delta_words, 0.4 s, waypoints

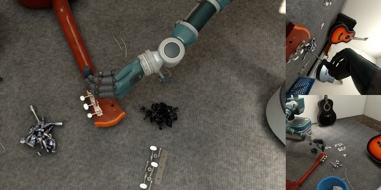R -68 819 464, -94 27 21, -22 -2 -97, 20, tips 15 29 125, 21 64 125, 4 63 126, -13 61 122, -27 60 109. Camera 1004, 7 88 46, 100 -8 0

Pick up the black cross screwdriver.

R down 4 away 1 tipaway 2 cw 26 tipright 4 close 15t500521493i499489496m500493497r500497499l500501500
